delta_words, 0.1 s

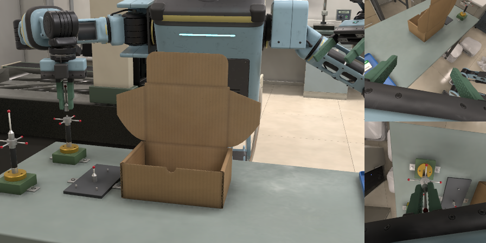R -305 296 1169, 0 100 0, 100 0 7, 12. L 389 164 1166, -70 63 -34, -36 10 93, 110. Base. Camera 452, 0 28 96, 100 -1 0

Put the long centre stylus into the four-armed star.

R down 2 away 1 ccw 1 close 11 L right 0 B500500500
